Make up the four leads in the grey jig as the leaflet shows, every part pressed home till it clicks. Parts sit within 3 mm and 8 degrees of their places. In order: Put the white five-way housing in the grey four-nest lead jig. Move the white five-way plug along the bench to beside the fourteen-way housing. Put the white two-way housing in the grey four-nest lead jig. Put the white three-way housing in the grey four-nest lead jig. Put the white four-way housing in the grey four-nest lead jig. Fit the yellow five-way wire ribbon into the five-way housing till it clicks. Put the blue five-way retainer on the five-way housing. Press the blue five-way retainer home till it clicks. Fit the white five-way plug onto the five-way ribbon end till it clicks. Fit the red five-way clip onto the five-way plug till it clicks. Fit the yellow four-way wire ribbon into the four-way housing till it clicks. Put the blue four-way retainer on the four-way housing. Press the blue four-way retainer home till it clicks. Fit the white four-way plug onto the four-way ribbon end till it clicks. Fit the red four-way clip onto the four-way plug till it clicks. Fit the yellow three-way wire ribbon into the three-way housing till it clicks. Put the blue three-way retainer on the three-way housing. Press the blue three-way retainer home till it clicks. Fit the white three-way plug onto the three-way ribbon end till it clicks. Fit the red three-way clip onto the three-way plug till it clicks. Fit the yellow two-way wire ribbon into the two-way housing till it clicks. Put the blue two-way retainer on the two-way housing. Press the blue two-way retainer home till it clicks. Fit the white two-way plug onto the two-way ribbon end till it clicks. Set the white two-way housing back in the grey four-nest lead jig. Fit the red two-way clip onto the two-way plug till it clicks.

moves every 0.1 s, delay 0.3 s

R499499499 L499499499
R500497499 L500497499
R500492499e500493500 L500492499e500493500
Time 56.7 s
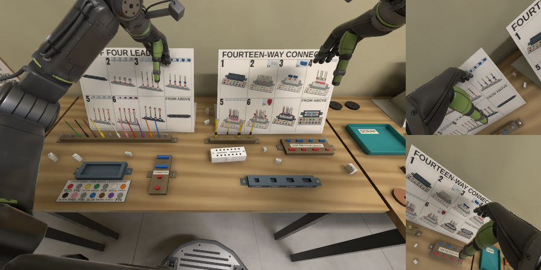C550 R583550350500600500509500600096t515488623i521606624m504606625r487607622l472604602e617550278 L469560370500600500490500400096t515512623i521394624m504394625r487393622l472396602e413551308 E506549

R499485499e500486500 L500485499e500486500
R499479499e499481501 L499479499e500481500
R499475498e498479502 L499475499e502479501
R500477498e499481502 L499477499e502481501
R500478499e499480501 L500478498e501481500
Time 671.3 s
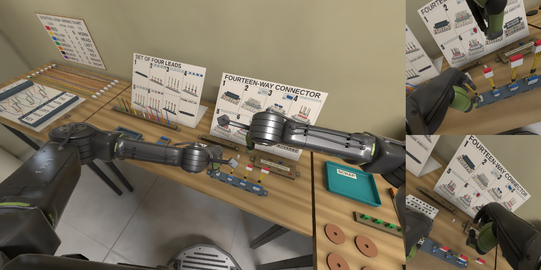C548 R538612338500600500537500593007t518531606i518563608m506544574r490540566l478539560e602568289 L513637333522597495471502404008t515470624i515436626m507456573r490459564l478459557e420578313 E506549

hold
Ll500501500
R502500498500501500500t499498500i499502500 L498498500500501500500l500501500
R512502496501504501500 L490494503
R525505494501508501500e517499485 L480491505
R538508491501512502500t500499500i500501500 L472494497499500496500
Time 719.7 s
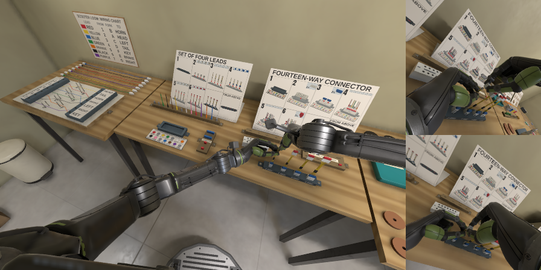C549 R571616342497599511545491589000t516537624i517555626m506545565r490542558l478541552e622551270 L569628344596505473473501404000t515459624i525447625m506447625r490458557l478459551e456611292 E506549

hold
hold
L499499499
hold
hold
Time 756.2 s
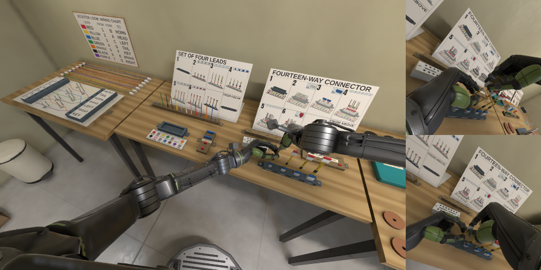C549 R570616342495599512544491590000t516538625i517556626m507544565r490542558l478541552e622550269 L569629343596505473473500404006t515464625i524444626m507444626r490460566l478461559e456611292 E506549

Lt500495498i499501499m499501499
R499499499 Lt501489495i498504498m499503497r500500497l501500498
L499498499t502485494i498506497m499505496
L500497500t501487495r500500497l501499497
Li498507497m500507497r500500497l501500497
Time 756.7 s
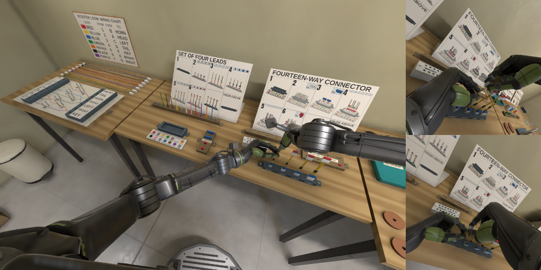C549 R570616342496599511546492588000t516538625i517556626m507544565r490542558l478541552e621550270 L569629343596505473473500404000t515460624i524447625m506447625r490460565l479461559e456611292 E506549

Lm500506497r500500497l501500498
L499498499r500500497l500500498
hold
Lr500499497l500500498
hold
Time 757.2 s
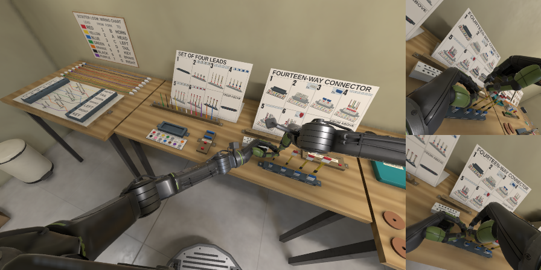C549 R570616342496599511546492588000t516538625i517556626m507544565r490542558l478541552e621550270 L569629343596505473473500404000t515459624i523448625m506447625r490460560l479461555e456611292 E506549

Ll500499498
hold
Lr499499499
hold
Lr500499499l500499499
hold
Rt503508498
Ri501490496 Lr500499499
R498499499501499499500t502510497m500500499r500500499
R498500498502498498500
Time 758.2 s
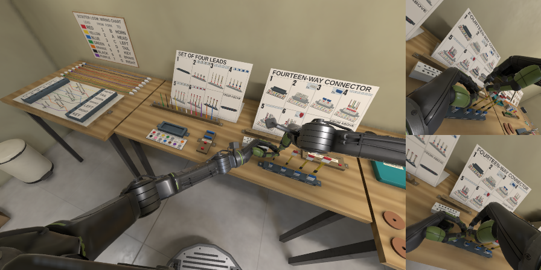C549 R570616342496599511546492588000t516537625i517556626m507544565r490542558l478541552e621550270 L569629343596505473473500404000t515460624i523448625m506447625r490458556l478459551e456611292 E506549

R498501498501498498500t500510497l500500499
R499501499
R499501499
hold
R499500499
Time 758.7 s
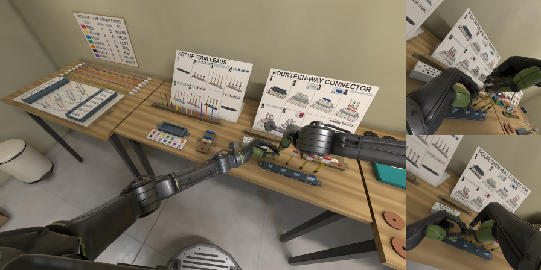C549 R570617342498599513544490589000t517537625i516555626m507545564r490542557l478541551e621550270 L569629343596505473473500404000t515460624i523448625m506447625r490457556l478459551e456611292 E506549

R499500499
R499500499
hold
Rm500501499r500501499
hold
hold
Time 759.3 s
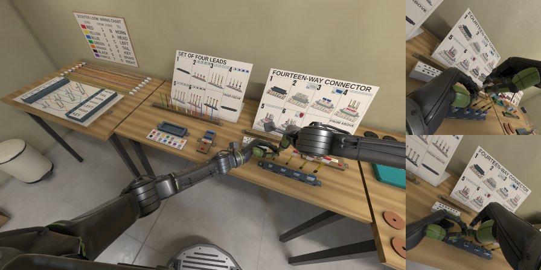C549 R570618342498599513544490589000t516537625i516555626m507544564r490542557l478541551e621551270 L569629343596506473473500404000t515460624i523448625m506447625r490457556l478459551e456611292 E506549

hold
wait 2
R499499499500497500500
R499499499500494500500
R500499499500495500500t499509497
R500499499500496500500
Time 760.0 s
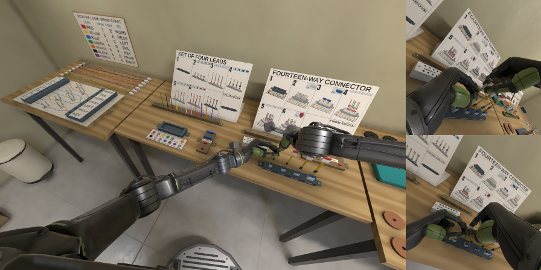C549 R570618342498599513544490589000t516537625i516555626m507546563r490543556l478541551e621551270 L569629343596505473473500404000t515460624i523448625m506447625r490457556l478459551e456611292 E506549

hold
hold
Rt501509497i501492497m500499501r500500501l501500501
hold
hold
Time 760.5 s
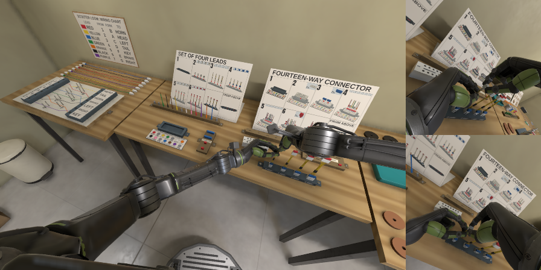C549 R570618342496599512536490593000t515537625i516555625m507546563r490543556l478541551e622550268 L569629343596505473473500404000t515460624i523448625m506447625r490457556l478459551e456611292 E506549

hold
hold
Rt501507498i501493498m500500501r500499500l500500501
Rt501506499i501494499m500500502r500499501
R499500500t501505499i501495499m500499503r500499502l500499502
Rr500499503l501499502
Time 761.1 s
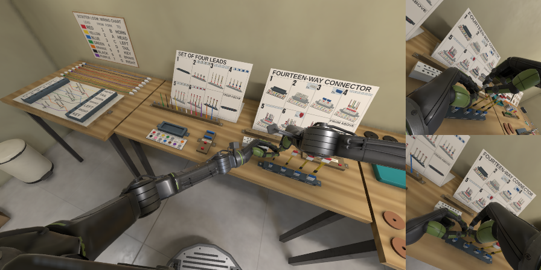C549 R570618342496599512537490593000t515537625i516555625m507545564r490543557l479541552e623550268 L569629343596505473473500404000t515460624i523448625m506447625r490457556l478459551e456611292 E506549

R498501499t500504499i501496499m499499503r500499503l501499503
hold
R499501499i500496499m500500502r500500502
R499500499m500500502l500500501
hold
